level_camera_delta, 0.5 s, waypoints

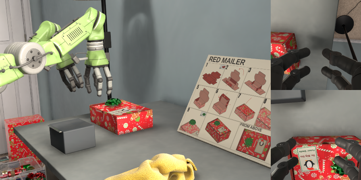R -147 253 1335, 1 100 2, -53 -1 85, 66, tips 19 -41 147, 18 41 147, -18 41 146, -18 -41 146. L -267 274 1551, 35 94 1, -47 17 87, 19, tips 18 18 147, 18 -18 147, -18 -17 147, -18 18 147. Base. Camera 1169, -1 19 98, 100 5 0

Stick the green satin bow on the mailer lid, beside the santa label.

R496499488498500501501t500500500i500500500m500500501r500499500 L500501501500500500501t500500500m500500500r500500500 B500500500
